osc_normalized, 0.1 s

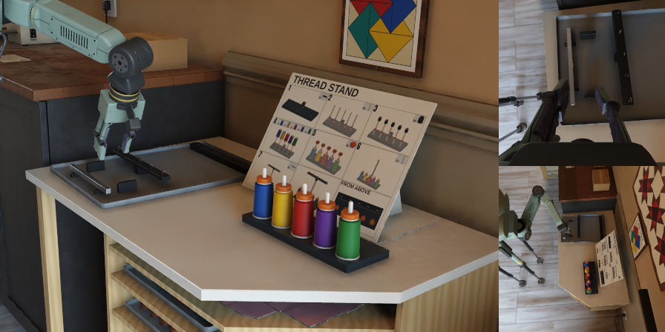R 579 84 115, 9 46 -88, 98 -22 -2, 48. Base. Camera -231 -1182 538, 67 68 -30, 72 -69 2

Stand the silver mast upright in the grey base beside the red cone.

[-0.031, 0.076, -0.066, 0.014, -0.007, 0.029, 0.20, 0.000, 0.000, 0.000]
